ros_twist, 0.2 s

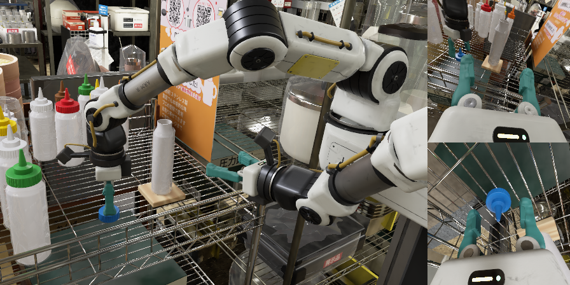R 480 -430 44, -1 1 -100, -32 -95 -1, 60. L 313 -256 175, 18 -98 -12, -98 -18 0, 72. Camera 721 236 500, -55 -73 -41, -82 56 9

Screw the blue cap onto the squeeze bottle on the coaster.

right_twist: {linear: {x: 0.000, y: 0.001, z: -0.075}, angular: {x: 0.00, y: 0.00, z: 0.00}}
right_gripper: {position: 0.060}
left_twist: {linear: {x: 0.000, y: 0.000, z: 0.000}, angular: {x: 0.00, y: 0.00, z: 0.00}}
left_gripper: {position: 0.072}
